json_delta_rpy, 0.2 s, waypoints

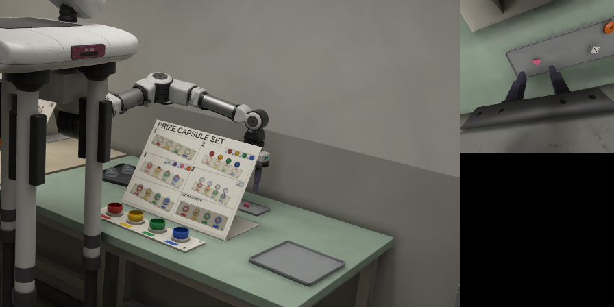R 628 -415 944, 0 0 -100, 22 98 0, 46. Base. Camera -1321 -1204 1610, 88 39 -26, 43 -90 10

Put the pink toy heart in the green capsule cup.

{"arm": {"position": {"x": -1.0, "y": 0.1, "z": -12.5}, "rotation": {"roll": 0.0, "pitch": 0.0, "yaw": 0.5}, "grip": 0.30}}
